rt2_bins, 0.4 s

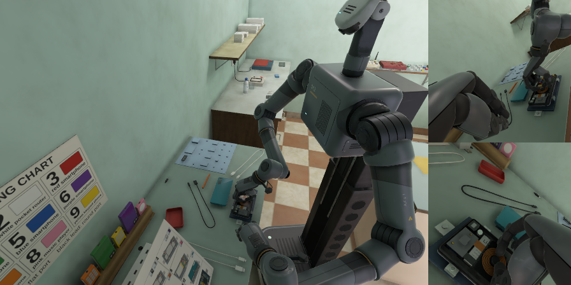R 379 26 845, -1 6 -100, 97 -25 -3, 2, tips 16 32 108, 25 57 108, 6 45 63, -14 43 56. L 407 284 981, 7 -43 -90, -34 84 -43, 0, tips 16 -41 123, 24 -52 125, 6 -51 125, -13 -52 121. Base. Camera 530 687 1687, -3 -80 -60, -100 6 -3

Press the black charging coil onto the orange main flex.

0 128 128 128 128 128 128 191 128 115 129 129 142 129 128 127 135 128 127 133 128 128 128 128 128 128 255 128 128 128 128 128 128 128 128 128 128 128 128 128 128 128
